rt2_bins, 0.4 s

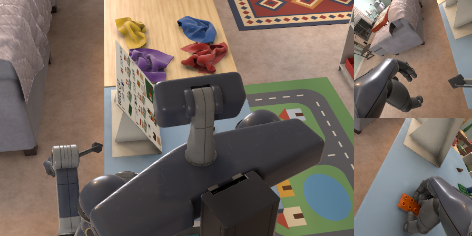R 472 -7 756, 0 0 -100, 79 -61 0, 19, tips 16 19 106, 18 62 107, 6 44 74, -10 40 66, -22 39 59. L 482 200 963, 0 0 -100, -100 0 0, 43, tips 15 -18 124, 24 -76 125, 6 -75 125, -10 -41 66, -21 -39 60. Base. Camera -592 418 2138, 65 -37 -66, -51 -86 -1

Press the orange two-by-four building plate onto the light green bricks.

0 127 127 133 128 128 130 252 129 133 127 130 123 125 128 128 125 128 128 125 129 128 125 128 128 128 128 128 128 139 128 128 128 128 128 128 128 128 128 128 128 128 128 128 128 128 128 128
